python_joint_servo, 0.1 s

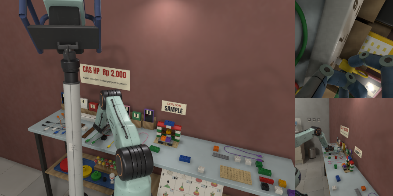R joints -32 61 81 -127 52 160, 694 279 45, 94 -14 -31, 28 -19 94, 24, tips 0 25 95, 16 8 131, -15 8 131. Torso joints 282. Base. Camera -654 -124 829, 91 12 -39, 14 -99 4
arm.servo_j([-0.560, 1.068, 1.407, -2.218, 0.914, 2.787])
arm.gripper.move(0.024)
arm.move_thumb(0.000, 0.025, 0.095)
arm.move_index(0.016, 0.008, 0.131)
arm.move_middle(-0.015, 0.008, 0.131)
torso.move(0.282)
base.move(0.000, 0.000, 0.000)

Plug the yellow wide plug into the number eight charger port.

arm.servo_j([-0.549, 1.028, 1.399, -2.110, 0.774, 2.689])
arm.gripper.move(0.008)
arm.move_thumb(0.000, 0.023, 0.099)
arm.move_index(0.007, 0.006, 0.126)
arm.move_middle(-0.007, 0.006, 0.126)
